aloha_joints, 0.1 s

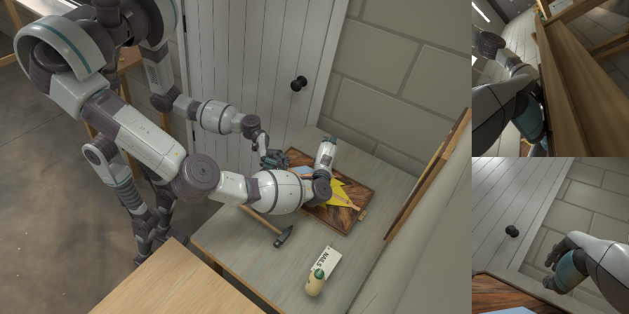R joints 70 4 -89 44 2 53 67, 718 286 932, -9 83 -55, 9 56 83, 20, tips 22 37 153, 34 78 154, 9 78 154. L joints -2 12 1 107 100 -37 -164, 613 164 897, 100 -6 -7, 4 98 -19, 0, tips 23 -51 132, 28 -64 135, 9 -55 81. Torso joints 557. Base. Camera 787 -750 1897, -27 63 -73, 90 43 3
[-0.032, 0.205, 0.009, 1.871, 1.739, -0.638, -2.859, 0.00, 0.023, -0.051, 0.132, 0.028, -0.064, 0.135, 0.009, -0.055, 0.081, 1.216, 0.078, -1.550, 0.765, 0.028, 0.930, 1.161, 0.17, 0.022, 0.037, 0.153, 0.034, 0.078, 0.154, 0.009, 0.078, 0.154, 0.557, 0.000, 0.000, 0.000]

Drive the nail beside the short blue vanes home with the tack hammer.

[-0.032, 0.205, 0.010, 1.870, 1.740, -0.639, -2.863, 0.00, 0.025, -0.053, 0.132, 0.029, -0.062, 0.134, 0.009, -0.055, 0.081, 1.241, 0.110, -1.548, 0.822, 0.027, 0.904, 1.186, 0.18, 0.022, 0.037, 0.153, 0.034, 0.079, 0.154, 0.009, 0.079, 0.154, 0.557, 0.000, 0.000, 0.000]
